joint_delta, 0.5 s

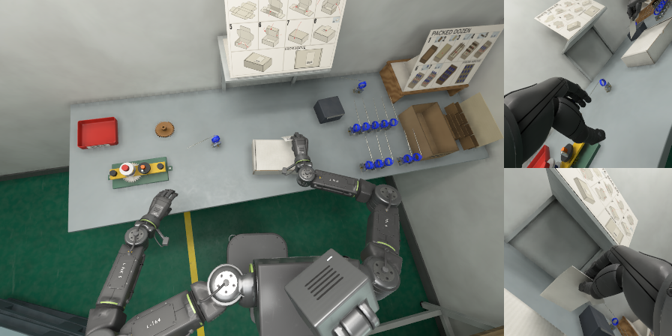R joints 62 35 -91 105 -21 -69 94, 605 -77 194, 69 0 -72, 72 7 69, 0, tips 12 33 104, 16 41 105, 3 43 104, -10 37 101, -23 40 92. L joints 73 120 -106 124 -19 15 89, 331 427 193, 35 -15 -92, -85 35 -38, 50, tips 13 -8 105, 17 -71 105, 3 -71 105, -10 -71 102, -23 -73 92. Torso joints 881. Base. Camera 186 209 1133, 29 -10 -95, -3 -99 9

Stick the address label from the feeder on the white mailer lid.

R500502500497500505502500t502515494i500488494m500496498r500501501l500501500 L492496507503498493504499t500500500i500500500m500500500r500500500l500500500 B469523499
